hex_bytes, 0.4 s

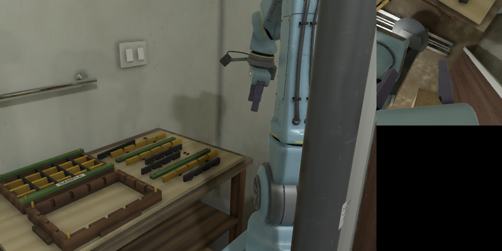R 173 225 869, -16 99 7, 8 -6 99, 72. Base. Camera 500, 0 33 94, 100 1 0

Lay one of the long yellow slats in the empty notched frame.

80080080080080080000080A2AB800
